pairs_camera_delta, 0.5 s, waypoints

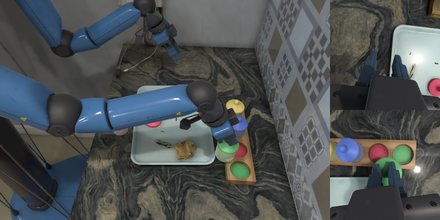R 194 82 750, 49 51 70, 14 75 -65, 16. L 44 -216 990, 50 60 63, -8 75 -65, 32. Base. Camera 752, -1 -66 -75

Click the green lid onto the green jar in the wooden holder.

R: position x=+43 y=+35 z=-28 rotation rx=+0.1 ry=+3.4 rz=+2.9 grip=-16 | L: position x=+0 y=+0 z=+0 | base forward=+0 left=+1 turn_left=+0.0
